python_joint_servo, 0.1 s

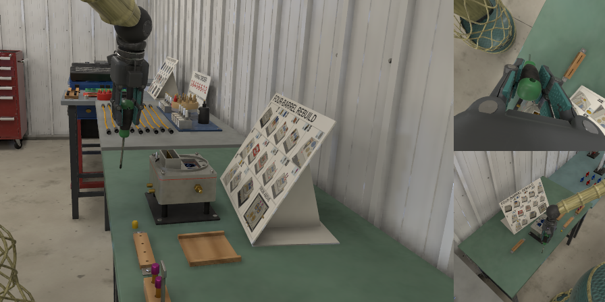R joints 128 15 65 116 -47 -56 -55, 512 151 204, -17 17 -97, 72 69 0, 31. Torso joints 587. Base. Camera 1009 -857 413, -21 94 -26, 97 24 6
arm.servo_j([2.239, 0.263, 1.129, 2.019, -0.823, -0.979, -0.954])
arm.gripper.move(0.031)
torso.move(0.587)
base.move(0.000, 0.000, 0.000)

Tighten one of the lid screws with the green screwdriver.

arm.servo_j([2.176, 0.257, 1.230, 1.935, -0.860, -1.204, -1.375])
arm.gripper.move(0.000)
